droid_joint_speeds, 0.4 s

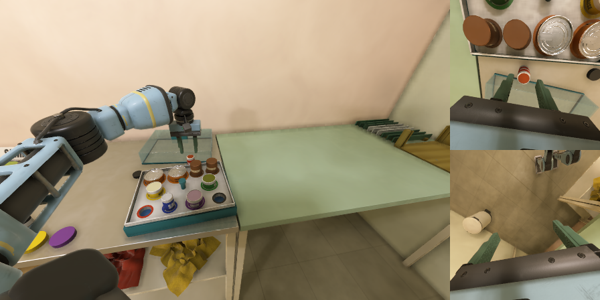R joints 38 126 25 112 136 -101 33, 340 -369 337, 0 0 -100, 0 100 0, 110. L joints 128 48 -93 60 93 -95 46, 621 446 99, -1 -1 -100, -56 83 0, 46. Torso joints 345. Base. Head 30 32. Camera 213 44 447, 74 42 -53, 49 -87 0

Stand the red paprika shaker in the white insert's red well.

[0.00, 0.00, 0.00, 0.00, 0.00, 0.00, 0.00, 0.00, -0.04, -0.04, 0.00, -0.09, -0.02, 0.04, -0.05, 0.58, 0.000, 0.000, 0.000, 0.000, 0.00, 0.00]
